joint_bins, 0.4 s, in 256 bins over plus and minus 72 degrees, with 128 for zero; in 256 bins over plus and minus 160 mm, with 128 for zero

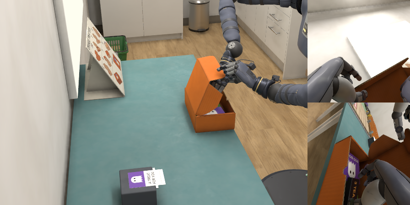R joints 88 32 -124 114 9 -34 56, 491 -23 75, 43 -1 -90, 31 94 14, 36, tips 15 12 125, 15 82 126, 7 43 75, -10 40 66, -21 39 60. L joints 71 54 -118 126 -73 -66 130, 488 81 234, 79 -50 -34, -29 18 -94, 16, tips 15 -24 124, 15 -66 127, 6 -44 68, -10 -41 58, -22 -40 53. Torso joints 746. Base. Camera 842 1507 952, -5 -87 -50, -100 8 -4

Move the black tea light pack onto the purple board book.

116 131 142 129 129 106 152 105 128 128 128 128 128 128 128 128 128 128 128 128 128 128 128 132 148 125 144 136 137 128 42 128 125 128 129 130 127 128 129 130 128 129 132 128 129 132 127 128 128 128
